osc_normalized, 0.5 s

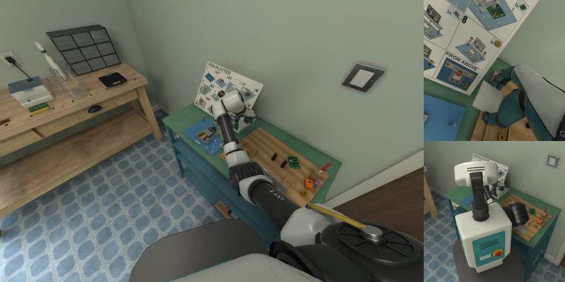R 603 -331 116, 1 0 -100, 38 -93 0, 53, tips 14 13 124, 24 80 125, 7 81 125, -10 42 56, -22 41 51. Base. Head -15 48. Camera 84 -23 655, 62 -17 -76, -26 -97 1

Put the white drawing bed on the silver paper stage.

[0.056, 0.015, 0.023, -0.002, -0.002, -0.045, 0.20, 0.000, 0.000, 0.000, 0.000, 0.000, 0.000, 0.000, 0.000, 0.000, 0.000, 0.000, 0.000, 0.000, 0.000, 0.000, 0.000, 0.000, 0.000, 0.000, 0.000]
